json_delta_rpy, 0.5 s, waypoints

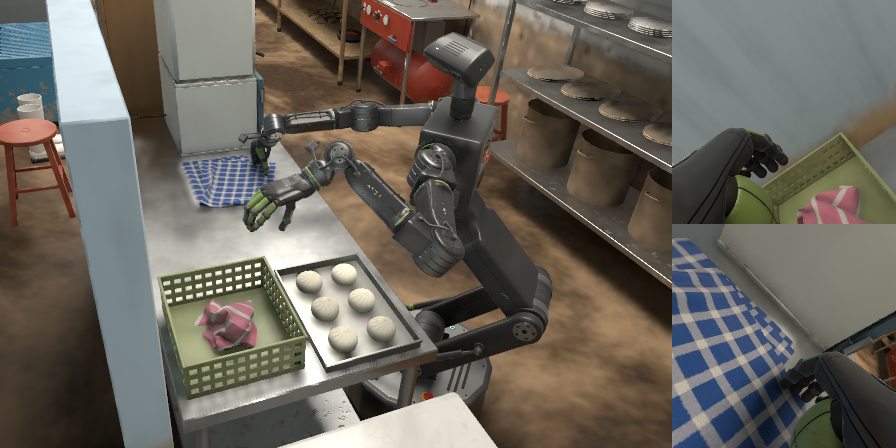R 673 -53 815, -4 -5 -100, 77 -63 0, 70, tips 15 4 125, 21 89 126, 4 90 125, -13 88 122, -27 86 110. L 320 591 1062, 24 23 -94, -66 -67 -33, 68, tips 15 -5 124, 21 -88 125, 4 -88 125, -12 -88 121, -28 -90 109. Camera -194 1588 1804, 28 -79 -55, -93 -37 7

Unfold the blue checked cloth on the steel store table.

{"right": {"position": {"x": -0.9, "y": -0.6, "z": -3.9}, "rotation": {"roll": 0.0, "pitch": 0.1, "yaw": 0.0}, "grip": 0.62, "thumb": {"thumb_x": -0.3, "thumb_y": 5.8, "thumb_z": 0.0}, "index": {"index_x": 0.0, "index_y": -3.9, "index_z": 0.0}, "middle": {"middle_x": 0.0, "middle_y": -4.8, "middle_z": 0.0}, "ring": {"ring_x": 0.0, "ring_y": -6.2, "ring_z": 0.0}, "little": {"little_x": -0.6, "little_y": -1.2, "little_z": -0.8}}, "left": {"position": {"x": 0.6, "y": -0.1, "z": 0.0}, "thumb": {"thumb_x": 0.1, "thumb_y": -0.1, "thumb_z": 0.0}, "index": {"index_x": 0.0, "index_y": -0.2, "index_z": 0.0}, "middle": {"middle_x": 0.0, "middle_y": -0.2, "middle_z": 0.0}, "ring": {"ring_x": 0.0, "ring_y": -0.2, "ring_z": 0.0}, "little": {"little_x": 0.1, "little_y": 0.0, "little_z": 0.1}}}
